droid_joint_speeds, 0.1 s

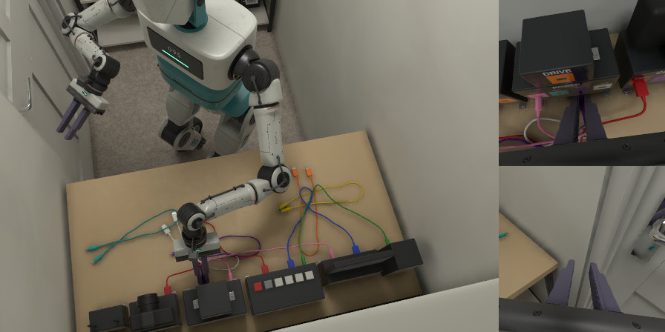R joints 29 44 -49 141 -1 -93 64, 488 -202 949, 86 -7 -50, -8 -100 0, 28. L joints 41 40 -29 92 22 -99 65, 580 430 872, 35 40 -85, 75 -66 0, 11. Torso joints 343. Base. Camera 688 590 2255, -33 -18 -93, -59 81 5

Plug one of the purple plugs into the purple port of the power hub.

[0.01, -0.01, -0.01, -0.01, 0.00, 0.00, -0.01, 0.78, 0.07, -0.02, 0.00, -0.19, 0.00, 0.11, -0.09, 1.00, 0.000, 0.000, 0.000, 0.00]
